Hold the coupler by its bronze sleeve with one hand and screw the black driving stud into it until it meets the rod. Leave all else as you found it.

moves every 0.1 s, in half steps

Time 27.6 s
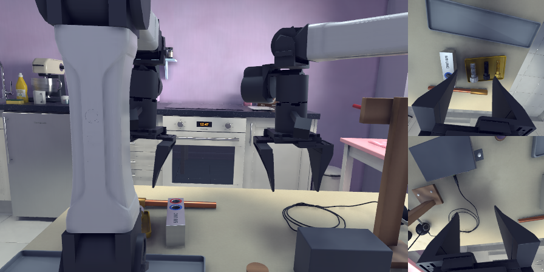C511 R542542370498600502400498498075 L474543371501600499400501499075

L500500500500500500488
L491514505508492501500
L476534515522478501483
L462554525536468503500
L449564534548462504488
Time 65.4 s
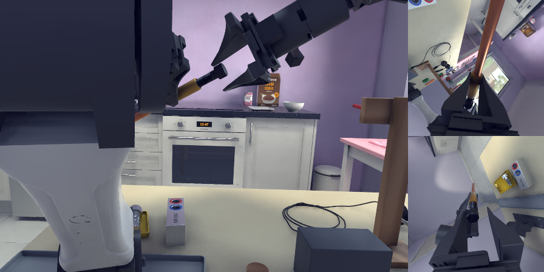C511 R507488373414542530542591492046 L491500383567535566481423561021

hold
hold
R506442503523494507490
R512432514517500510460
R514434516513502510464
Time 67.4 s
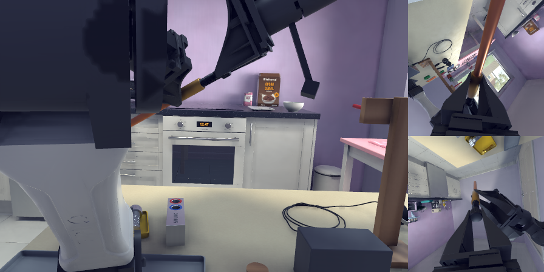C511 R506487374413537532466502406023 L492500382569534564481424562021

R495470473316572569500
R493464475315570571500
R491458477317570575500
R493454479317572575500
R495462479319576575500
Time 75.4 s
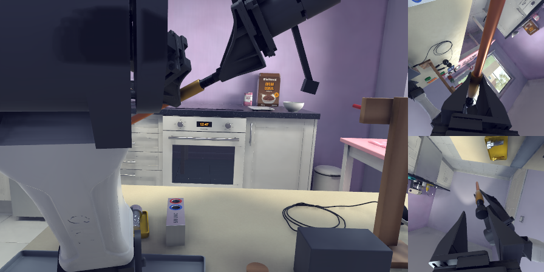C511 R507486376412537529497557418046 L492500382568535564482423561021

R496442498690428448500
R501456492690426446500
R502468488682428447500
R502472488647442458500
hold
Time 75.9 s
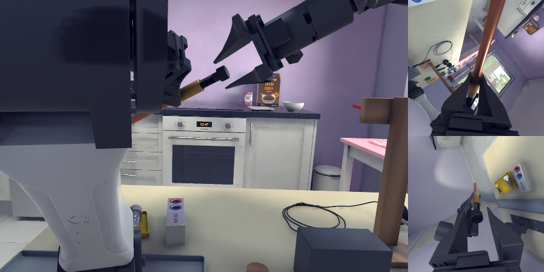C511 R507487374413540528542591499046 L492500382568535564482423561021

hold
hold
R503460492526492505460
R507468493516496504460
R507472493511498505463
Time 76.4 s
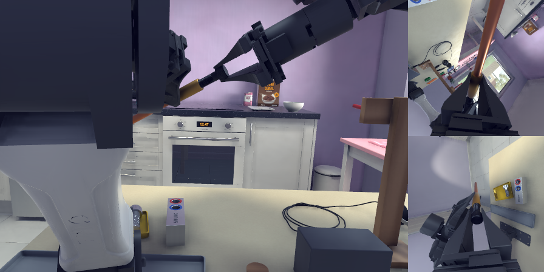C511 R506486374413540529546587518023 L492500383568535564482423561021

hold
R507472493503502508500
R516504500464518512500
R524538505419538518500
R526546501375556528500
R523546495344570536500
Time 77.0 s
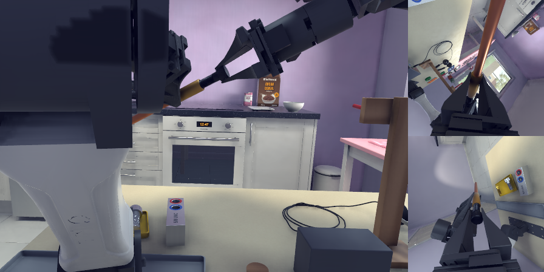C511 R508487375412538528537592490023 L492500382569534564482423561021

R518542486325576540500
R514540482317580543500
R511534477313580546500
R505526474312580548500
R497512475312578554500 L494446517
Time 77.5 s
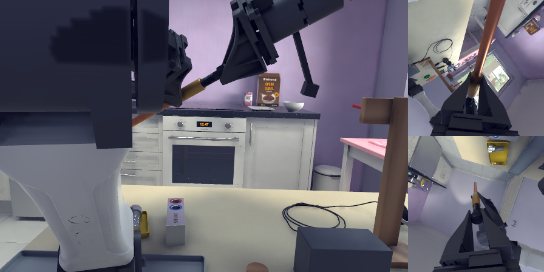C511 R508489374412538529492548413023 L492500382570534563480424562021

R491494477313574559500
R493480475314572563500
R495466473314570565500
R495458475314570567500
R495452479316570569500
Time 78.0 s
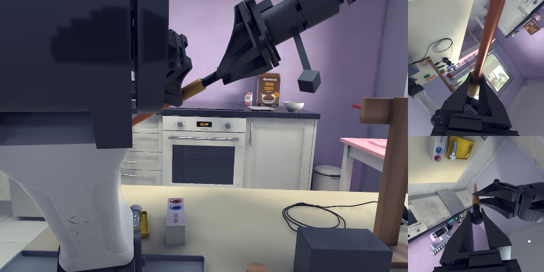C511 R508489373413538530454452426023 L492500382570534563480424562021

R494448485315570571500
R495446489317572571500
R499454490318574569500
R503464490324574564500
R505470493360558553500
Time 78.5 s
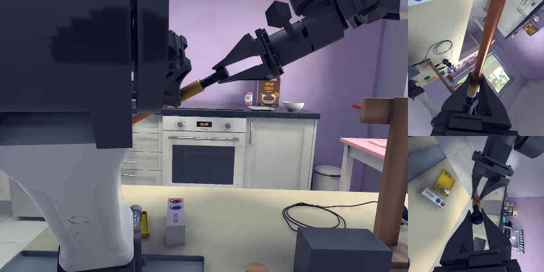C511 R506488371412537530467407519023 L492500382569535564481424562021

R505472495403540536500
R506476497441524523500
hold
hold
R511482495489502511523 L498444516534506515500
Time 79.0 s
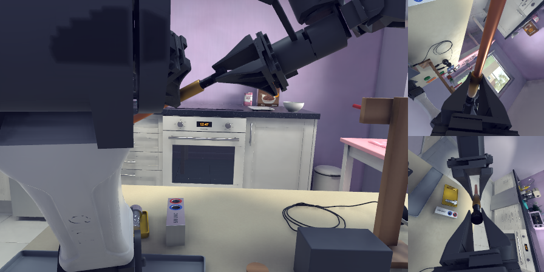C511 R506487371412538530481416550023 L492500382568535564481424562021

R513490494497494506500
R517516492530476490500
R519544492571458469500
R524552501611442454500
R525552511643432442500
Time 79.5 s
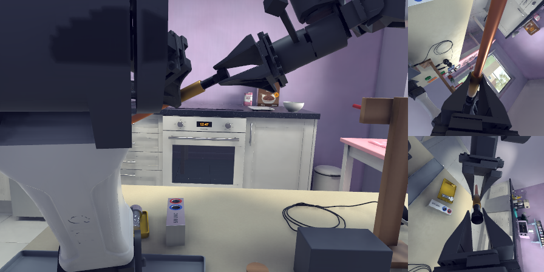C511 R507489371412537529469408524038 L492500382569535564482423562021

R522546517659426436500 L496444518
R515534522671422437500
R511524524677420438500
R511516528679420438500
R504508529682420437500
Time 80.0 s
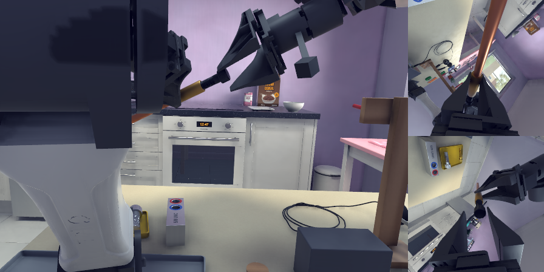C511 R509490374412537529454442433046 L492500382569535564482423561021

R501498526683422439500
R499478526687426443500
R499462524690430448500
R497454520692430448500
R496444514694430450500
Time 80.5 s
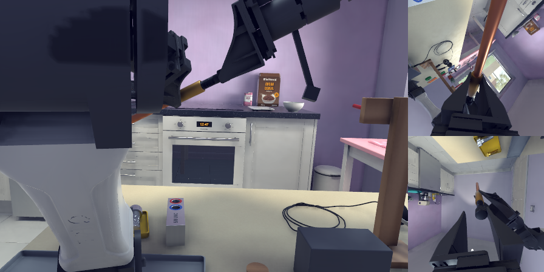C511 R508487376411536528487538409046 L492500382569535564482423561021

R497442506694430452500
R498442498694430452500
R501450492694428452500
R502464486685430453500
R502470488648444463500
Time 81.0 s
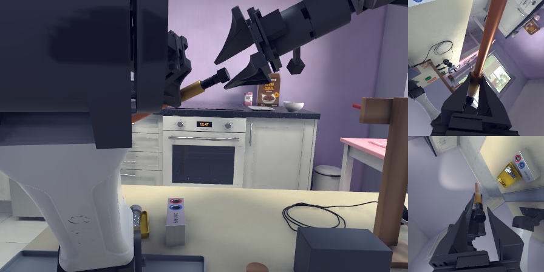C511 R508487375411537526534593483046 L492500382569535564482423561021

R499468490606462475500
R497460492568476491500
hold
hold
R505470493516496504460
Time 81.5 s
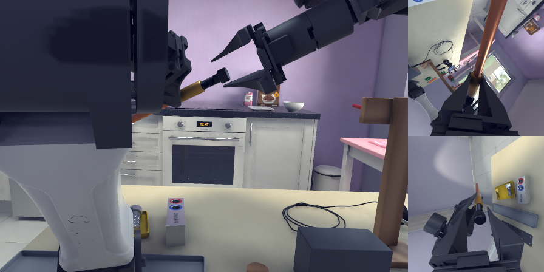C511 R507485375411537527542589519046 L492500382569535564482423561021

R505476493512498504460
R507478493507498505463
hold
R505476491501502508500
R511504493463518509500
R517532492418538514500
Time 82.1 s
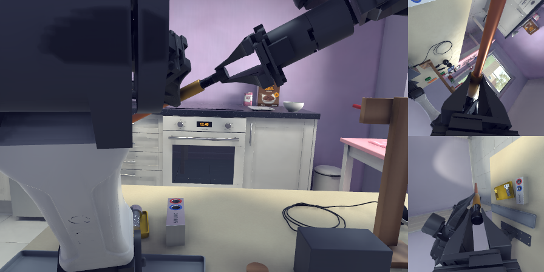C511 R507486375411538527542589515023 L492500382569535564482423561021

R519540490374556524500
R518540486343568532500
R514538484326576538500
R511536479317580541500
R508530473313580544500
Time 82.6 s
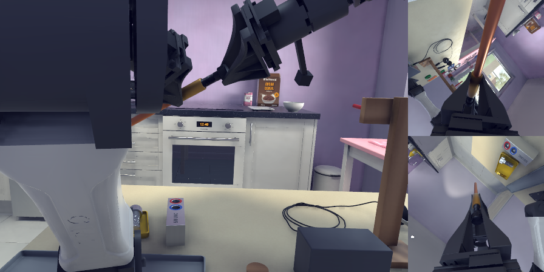C511 R508488375412538528513577437023 L493500382570533563481424562021

R502522470310580548500
R496506471312576554500
R489490474313572561500
R491474475314570565500
R493460473314570567500
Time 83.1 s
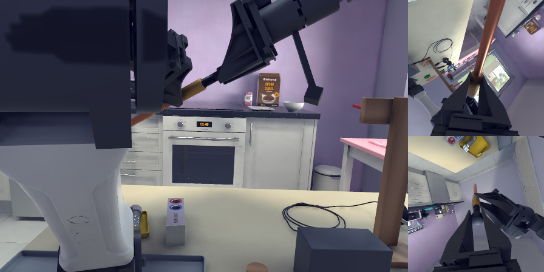C511 R508490373412538529465490407023 L493500382570534563480424562021

R493452475314570569500
R492446481316570569500
R494446487315570571500
R495444491317572571500
R499452492318576567500
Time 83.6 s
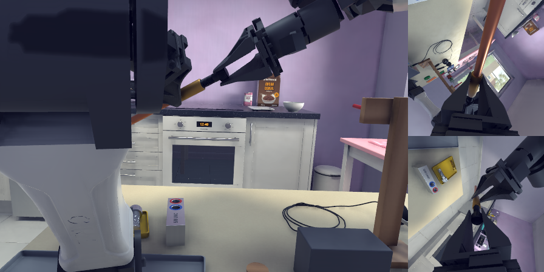C511 R507489371412537529456413478023 L492500382569534564481424562021

R503464494325574562500
R506470497358560550500
hold
hold
hold
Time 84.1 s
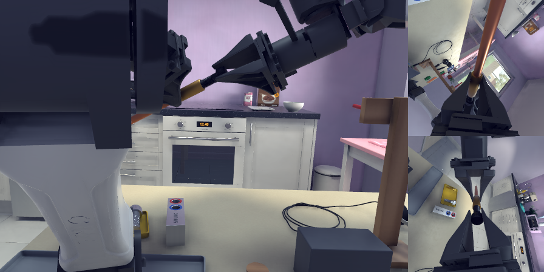C511 R506487371411536529480414547023 L492500382569534564481423561021

R511484495481506510523
R513490490493498507500 L494446517532504516500
R517516490530480490500
R521542493573462469500
R524544505615446456500
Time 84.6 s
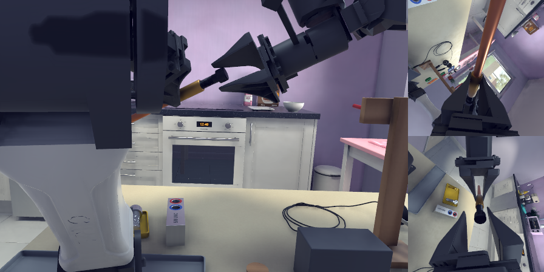C511 R507490370411538527474412539046 L492500382568535564483422561021

R524542517646436446500
R519528525663428442500
R515522526673424440500
R512520530677422438500
R510516534682424437500
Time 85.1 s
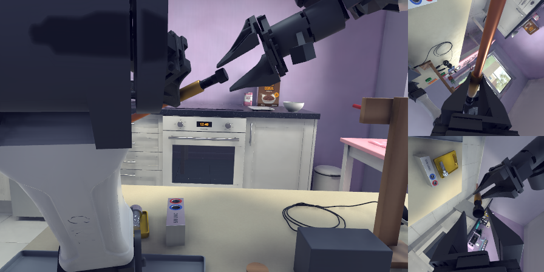C511 R509489373412537529453428449046 L492500382568535564483422561021

R506510533684424437500
R500500528686424437500
R499480524687428439500
R497460524690430446500
R495452520692432448500
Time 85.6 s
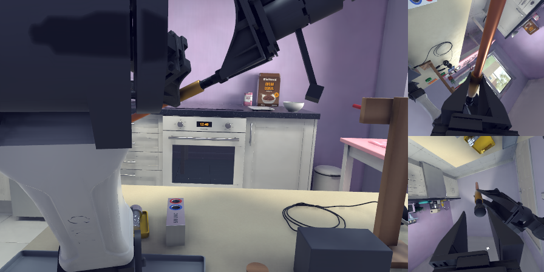C511 R509487376411535529477519405046 L492500382568535564483422561021

R494446515694432448500
R495444507694432450500
R496446498696432449500
R501456492694430448500
R502466486686432449500
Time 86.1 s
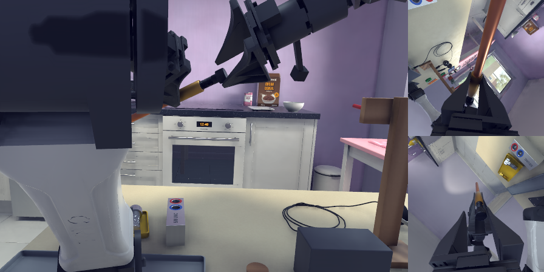C511 R507486375411536527525590464046 L491500383568535564483422561021

R504470486650446461500
R501468490606462475500
R499460492568476491500
hold
R503460492526492505460
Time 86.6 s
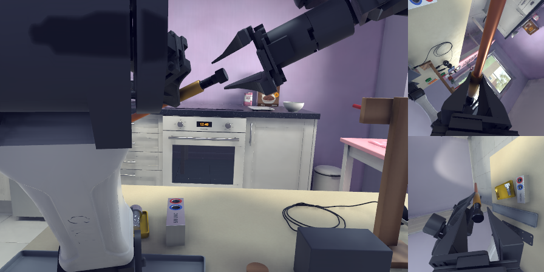C511 R507486375411537527542589517045 L491500383568535564483422561021

R505468493515496506460
R507474493511498505465
hold
R507474495501502508500
R514506500464518512500
R520538503417538516500
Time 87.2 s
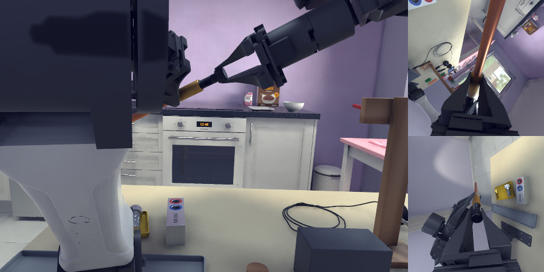C511 R507486375411537528542589515023 L491500383568535565483422560021

R520546499374556526500
R519546492342568534500
R514542486324574538500
R511538479317576541500
R507532477313578544500
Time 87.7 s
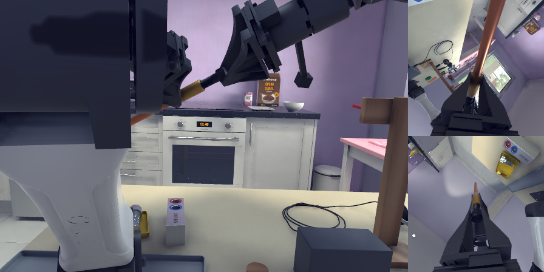C511 R508488375411537528512577437023 L492500382569535564482423562021

R503524474310576548500
R495508475310574554500
R489492476311570558500
R491478475312568563500
R493464473314568565500
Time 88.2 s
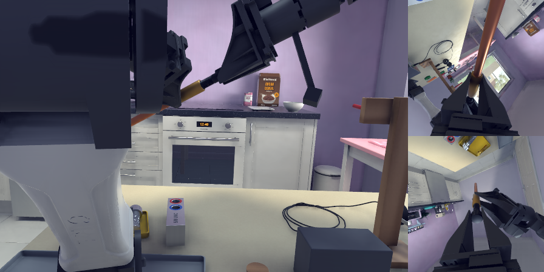C511 R508490374412536529465490407023 L492501382569535564481424562021

R495454475314566567500
R493448479316566569500
R492446487315566571500
R495444491315568571500
R499450492316572569500
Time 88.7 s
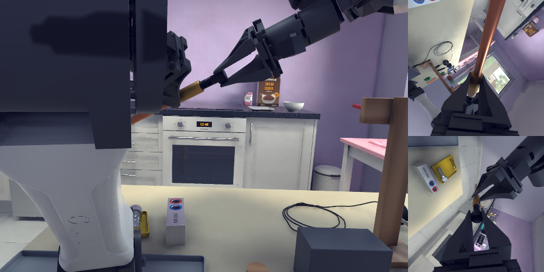C511 R507489372412537529456413478023 L491501382568536564481424562021

R501460492322572564500
R503466494360558553500
R504470497402540538500
R506472499
hold
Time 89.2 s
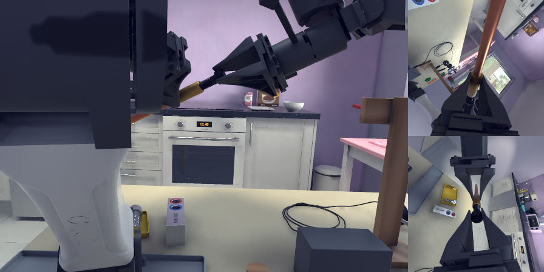C511 R506488371412537529480414547023 L491501382568536564482423562021

R508476499482508512523
R510480497491502511500
R515490494499494510500
R517518492533476492500
R519544494574458473500 L500442516533506510500
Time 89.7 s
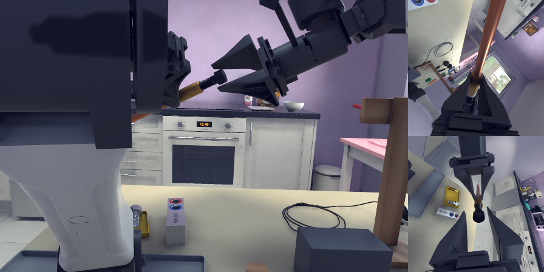C511 R507489371411537527480415549046 L491501382568536564482423561021

R519544507618446459500
R518542516648436448500
R512530520666430445500
R508526519675426442500
R507522523679424440500
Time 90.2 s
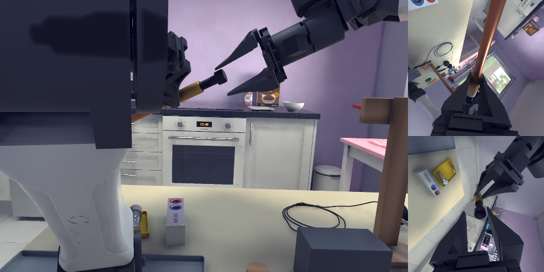C511 R509491373411536528456416467046 L491501382568536564483423561021

R506518529683426439500
R501512526683426439500
R499502526685428441500
R501482526688432446500
R499462526692436450500
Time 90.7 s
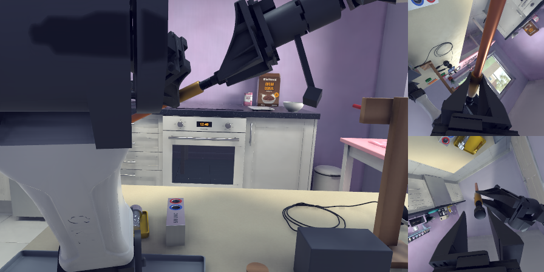C511 R508490375410534527471498404046 L491501382568536564483423561021

R497450522694436452500
R496442516696434453500
R497440506698434453500
R498440500698434453500
R501452492696432453500
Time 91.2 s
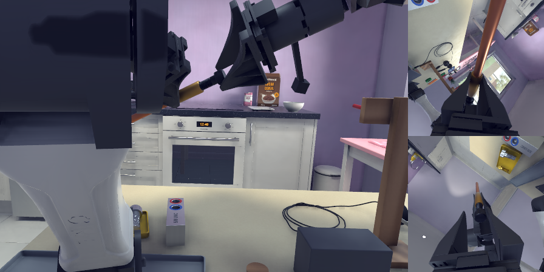C511 R507487376410534526516583447046 L491501382568536564483423561021

R502466486685434453500
R502472486650448465500
hold
hold
R499456492540486501500
